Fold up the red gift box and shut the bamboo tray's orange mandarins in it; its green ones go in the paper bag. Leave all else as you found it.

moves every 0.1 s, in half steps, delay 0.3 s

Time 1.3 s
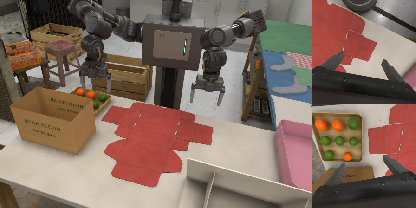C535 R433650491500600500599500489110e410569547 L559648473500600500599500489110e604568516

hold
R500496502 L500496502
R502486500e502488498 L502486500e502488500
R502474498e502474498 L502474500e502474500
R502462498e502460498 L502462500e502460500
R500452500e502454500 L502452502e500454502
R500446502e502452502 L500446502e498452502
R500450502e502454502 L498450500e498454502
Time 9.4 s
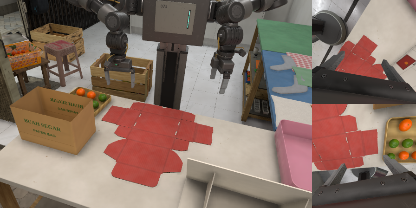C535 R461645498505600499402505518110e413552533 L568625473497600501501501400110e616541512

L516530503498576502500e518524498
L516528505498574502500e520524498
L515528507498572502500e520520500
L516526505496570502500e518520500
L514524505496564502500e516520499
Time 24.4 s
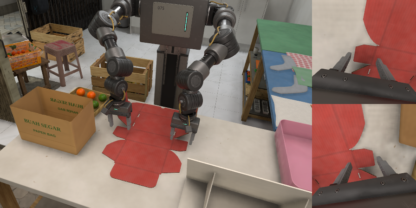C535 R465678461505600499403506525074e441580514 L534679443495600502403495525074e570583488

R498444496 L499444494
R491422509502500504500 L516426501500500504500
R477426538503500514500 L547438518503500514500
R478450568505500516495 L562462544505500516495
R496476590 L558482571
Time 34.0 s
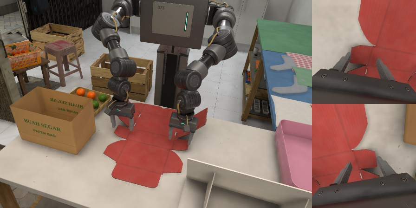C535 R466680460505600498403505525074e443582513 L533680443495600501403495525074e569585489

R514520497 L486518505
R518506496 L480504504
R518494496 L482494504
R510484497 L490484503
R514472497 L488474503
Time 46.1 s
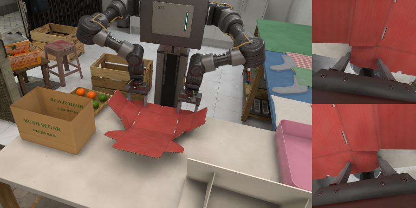C535 R481685518504600499403505523076e424587519 L545685503495600501403495523076e601590488

R527464492 L473464508
R533466491 L467468509
R539470489 L461472511
R543476490 L457476510
R539484491498500500481e537484489 L461484509500500502482e458482498
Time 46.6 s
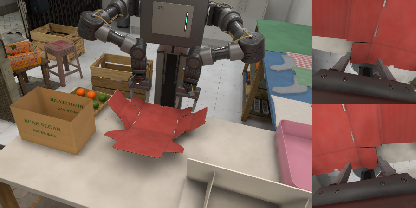C535 R485677517504600498403505523075e428581517 L541677504496600501403496523075e597583487

R525496492486502501500e533492489 L476496504488498505500e470490499
R508508495474504502464e527500492 L490506499475496510465e484504501
R496512500468504503500 L502512498471496512500
R490510501468502503460 L508512497471498514468e492506501
R486510501468502503460e537500493 L512510495469498513500
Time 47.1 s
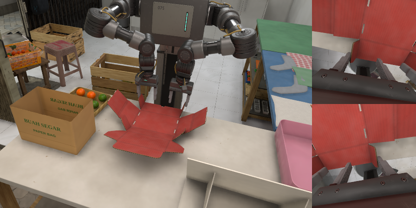C535 R493673515504600492403506524075e437578515 L533673506493600495403495523064e588581487

R482510500468504503460e559490489 L515508493469496513488e478502500
R480510502465504505466e573494488 L517508491469496513500e466510501
R480506504467504505479e593498490 L521508492469498511500e448506503
R482504502468502503500e625498495 L519506494469498511500e413500508
R482502500468502503500e650500503 L515502493471498512500e374492519
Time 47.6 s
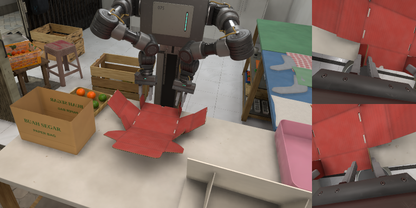C535 R490676515501593463404510524028e448578512 L536676504483593468403490522016e584583487

R488500499480500502500e614504508 L508500495481498508500e398492519
R496498500492500501500 Le453496510
hold
R500500498500500502486 L498500496500500500485
hold
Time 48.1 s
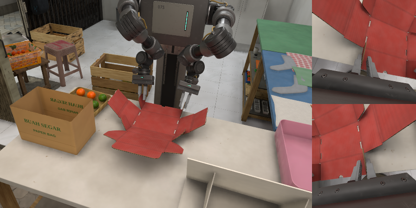C535 R486677516499582443404514522014e474578513 L540677503475582448404486523016e564582490

R500500500500500500500
L500498502
hold
hold
R500500500
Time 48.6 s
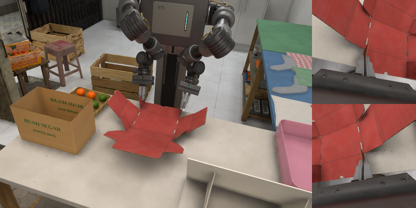C535 R486677515498582442404514523002e474578513 L540677503475582448404486523003e564582490

hold
hold
R496498498508500499504 L498498500506500497504
R494496495516502499500 L494496495515502491500
R495494492526502498500 L495492490523502488500
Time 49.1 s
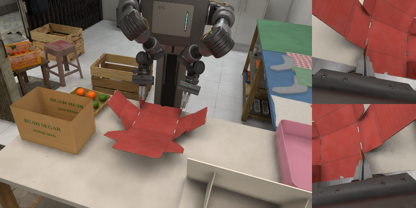C535 R486677515498582443404514523002e474578513 L540677503476582448404486523003e564582490

R497492488532500497500 L495490490529500488500
R497490486535500495500 L495490488531500489500
R497490488535500495500 L495490488531502487500
R499492486537498495500 L495490488533502487500
R499494486536498497500 L495492488533502487500
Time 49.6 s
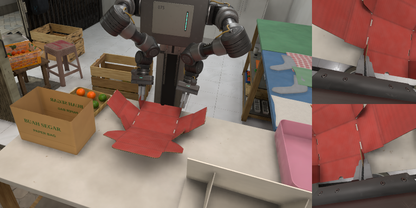C535 R485675513499591458404511525002e446572513 L538675501482591463403489521003e586577487

R499496486534498497500 L495496486531502487500
R499496484535498495500 L493496485531502487500
R497496484535498495500 L493496485531502487500
R497496484535498495500 L493496485531502489500
R497498484535498495500 L495498486531502489500
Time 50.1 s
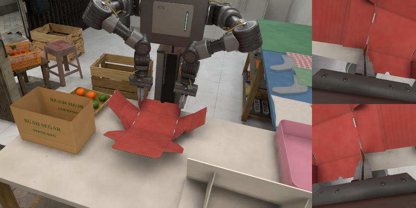C535 R485674510502599488404505526002e433569516 L537673497493599491402495521003e591573487

R499500484533498495500 L495500486531504489500
R499502484533498495500 L495502486531504489500
R497502486533498495500 L495502486531502489500e452504502
R495504486533498493500e535516491 L493504485533500491500
R495508484531500493500e543516490 L493508483531500493500
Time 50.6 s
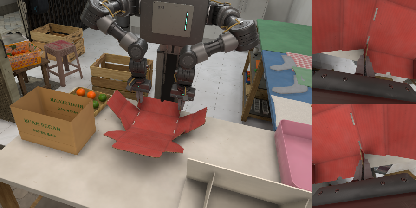C535 R484673506506598518403501525002e435570515 L536672493504598519403499523003e584573487

R496512480518500496500e535520491 L492514479518500496500
R496520474e527522494 L490520475
R495530469e523522494 L490530471
R495540467 L491540469
R495546467 L491548469
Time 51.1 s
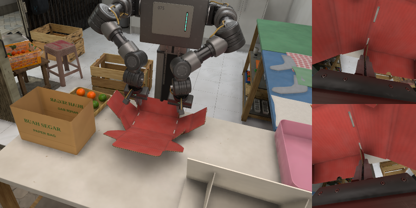C535 R483674501510590542403500524003e444575513 L534673489510590542403500524003e571576488

R496548474e514544497 L490548475
R499536486e502536498 L493536487
Re492522503
R502514500
hold
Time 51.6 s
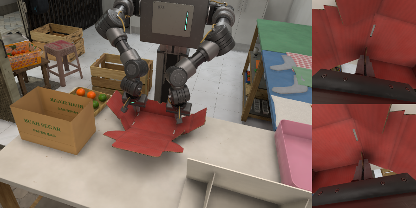C535 R481681494510590542403500524003e450581512 L532680482511590542403500524003e563582490

hold
R508512501500500500517
R512508497500500500538
R517498493498500500500
R519484490494500499540
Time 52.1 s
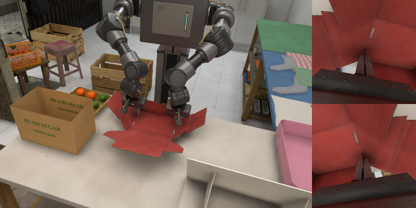C535 R481681494510591541403500524003e449582512 L532680482510591541403500524003e564582490

R501464488484502505532
R487450491473502506532
R484446497473500506500
R492448503480500504519
R497452506482500504500
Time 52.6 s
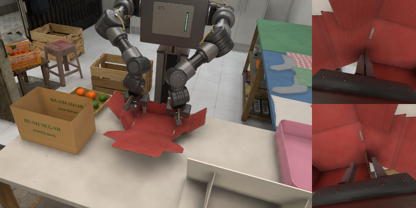C535 R483674492508595531403500524061e444575513 L532680482510591541403500524003e564582490

R497454508482500504521e471450514
R491452511478500504500
R483452515472500502516
R470456517466500499500
R460464521464500497500
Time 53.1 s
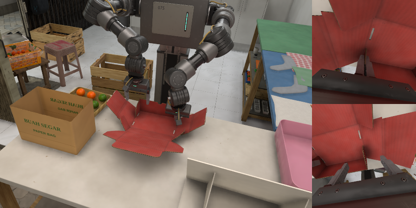C535 R481661494504599512403501524099e434562517 L532680482510591541403500524003e564582490

R446478521464500497500
R434490522466500495500
R436498523468498493500
R446504519468496493500
R471526512466494495500
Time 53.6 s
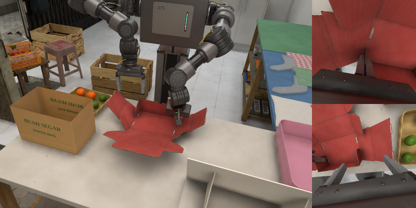C535 R470653499506598480403511522110e413556527 L532680482510591541403500524003e564582490

R496550504466494495500e465568513
R510566499466496497500e484588501
R518568496468498499500
R533552491471500506500
R547532486475504514500
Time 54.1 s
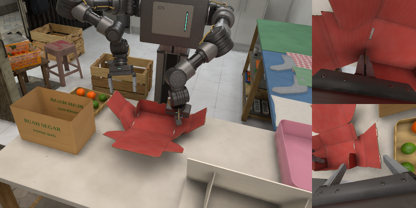C535 R464661502513587452403521513110e400569533 L532680482510591541403500524003e564582490

R552522480482508519500e680500397 L500514502500500500500
R548520478488512521478e715492408
R536520477494518524500e718490435
R524518478500520524460e688482462
R518516481502518520460e638486484
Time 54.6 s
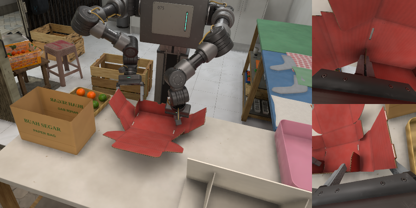C535 R474670500501577436402513513108e431578516 L532680482510591541403500524003e563582490

R515512487503510512460e585486495
R515510493503504506460e544494500
R510508495502500504473e526500500
R506506499502500502463
hold
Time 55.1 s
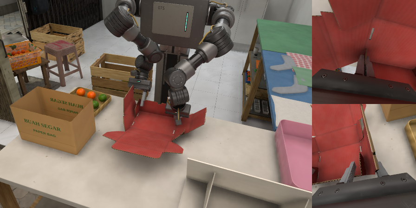C535 R480672496486576437403501523037e460574512 L532680482510591541403500524003e563582490

R498504500
hold
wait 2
L498512502500500500518
L492508503500500500538
L486498501498500500500
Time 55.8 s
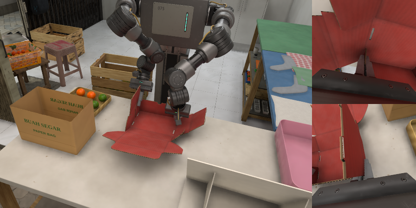C535 R481673496485576437403500524005e462574512 L532680482510591541403500524003e564582490

L486478495494498501535
L494454481484500505500
L501440464473500508513
L505444446471500508500
L502460434473498508505
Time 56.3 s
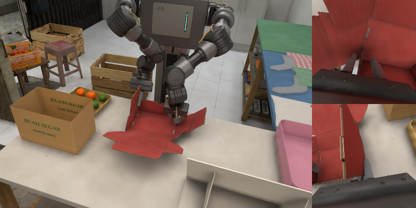C535 R481673496485576437403500523005e462574512 L530676480509593536403500524050e565578489

L496472425477498508500
L495478419479500508500
L497484423485500509500
L498492436489500507500
L496508451495500506500
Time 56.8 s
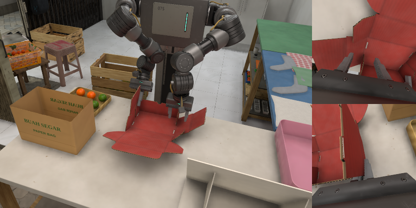C535 R481673496485576437403500523005e462574512 L530666463502599514403498523062e572569488

L495526463500500504503
L498544474504500504500
L498554482504500504500
L499558490506498501500
L498554496506498499500
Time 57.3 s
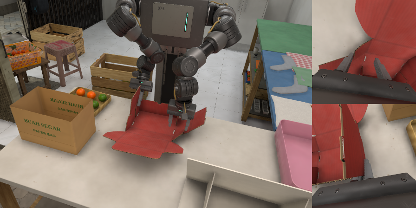C535 R481673496485576437403500523005e462574512 L529669451497599511403494523065e568574489

L488530503504500498500
L479504508
L473488512
L471486514500500500479
L481492508
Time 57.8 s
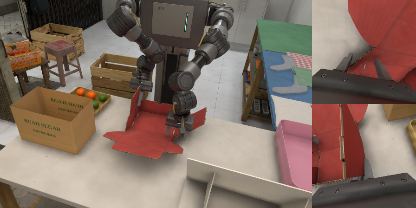C535 R481673496485576437403500523005e462574512 L527679450497599515403493523065e559584491

hold
L502500498
L502500498500500500460
L500500500500500500460
L498500500500500500470
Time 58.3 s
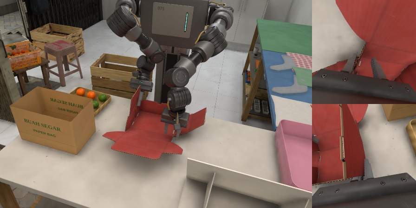C535 R481673496485576437403500523005e462574512 L524677452497599515403493523044e558583491

hold
hold
hold
hold
hold
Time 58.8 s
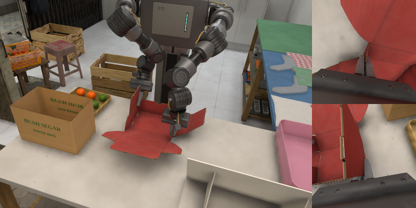C535 R481673496485576437403500524005e462574512 L524677452498599515403494523003e558583492

L499496512500498500504
L502492522
L503490532502500498500
L503492538504500496500
L501496540504500496500
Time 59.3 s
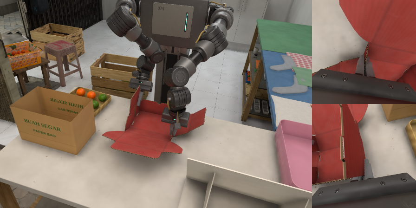C535 R481673496486576437403500523005e462574512 L525676453499599512403497523003e560581491

L503500540502502496500e523500494
L503504534492504501500e545496488
L502508528481504506500
L500510524473502510504
L500514524471502510500
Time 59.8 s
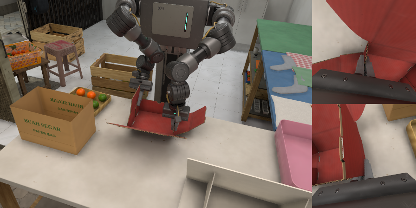C535 R481673497486577437402500522005e461574512 L527675460503600507403501523004e568577489

L500516522473504510500
L498518520473504508500
L498520518471502508500
L499522516471502510500
L499524514471504510500
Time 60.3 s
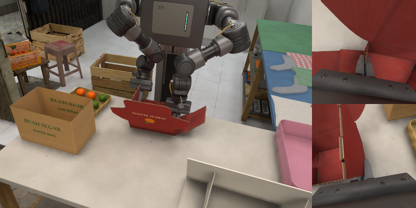C535 R481673497486577437402500522005e461574512 L528676464496598478403501523003e582576487

L499526514473504508500
L499526512479502506500
L497526512486502505500
L497524510492502503504
L497522508494502501500
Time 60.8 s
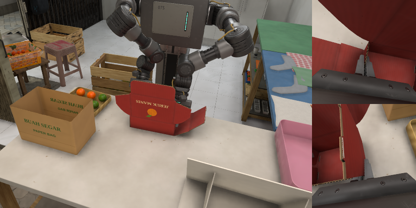C535 R481673497486576437403500522005e461574512 L529678467489587453403500522003e584580487

L497520506498504502500
hold
hold
hold
L496516504
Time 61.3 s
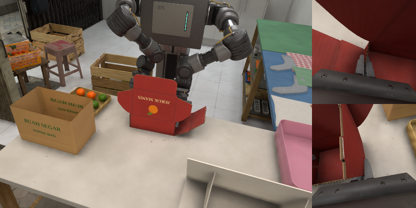C535 R481673497486576437403500522005e461574512 L529680468487583446403500523003e584583487

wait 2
R501504494500502500535 L496516504498502500500
R500500496 L496514502494502501500
R501474514506500499500e514460503 L496514502
R499446536512498497500e513416509 L496514502498502502500
R491428557518496496500e481398512
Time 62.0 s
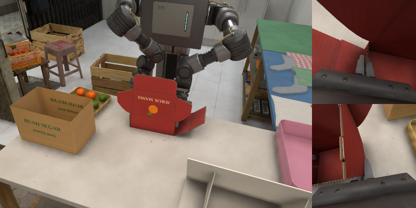C535 R481673497486576437403500522005e462574512 L529680468487582444403500523003e583583487

R474428570525498492500e440404519 L509514493496496496504
R446442568527500492500 L503514494494498495504
R425462560529500492496
R416472545525500494494
R415476531516500495500e363452552
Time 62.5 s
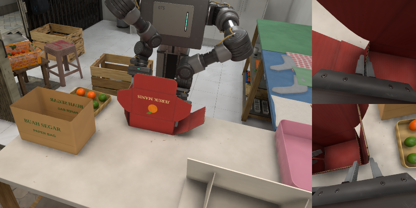C535 R475657510489585449402500521040e454553515 L528680469486582445403499524003e583584487

R411480510510500497500e372450567
R407484484506500499496e342494581
R414494454502500500500e334550580
R426504427498500500500e374570565
R450514405494500501500
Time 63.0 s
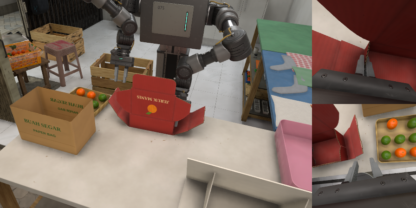C535 R453651516492592461402500521034e416544530 L528680469486582445403499524003e583584487

R477522392492500503500
R494520413
R500512454
R501504486498500500500
hold
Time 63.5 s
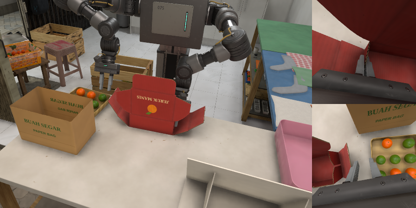C535 R441654494491590458402500521030e398558537 L528680469486582445403499524003e583584487

hold
hold
hold
R502502496
R503502494
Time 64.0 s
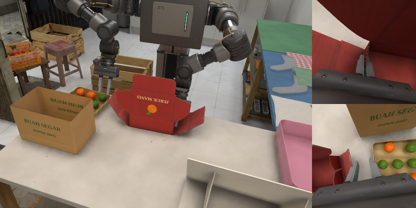C535 R442655493491590457402500521030e398559537 L528680469486582445403500524003e583584487

hold
hold
hold
R509530491
R523552484500500500540
R552532478500500500540
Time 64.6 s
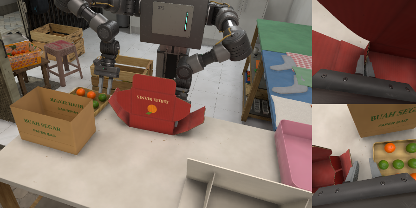C535 R442655493491590457402500521030e399559536 L528680469486582445403500524003e583584487

R578492477500500500540e573486450
R580476479500498498540e570476458
R564484483498498496532e542488476
R554500483497492486500e506508495
R552514482496488476500
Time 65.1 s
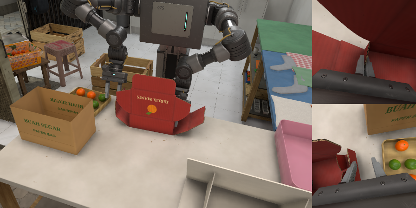C535 R456658489492590457402501521058e412561527 L528680469486582445403500524003e583584487

R545526486494486471500
R541536490492484471500
R535542493492484471500
R533540493494486473500
R539526489496490482497
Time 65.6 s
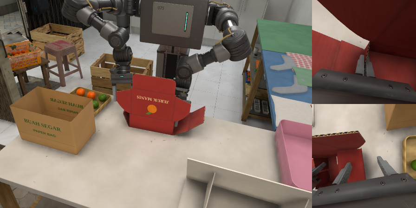C535 R469661485513587453403520511076e406569529 L528680469486582445403500524003e583584487

R549516488
R555508487500498498491
R551508486502500502486e549500464
R531516491503506512500e564492459
R512526497504510522496e578486455 Le496506502
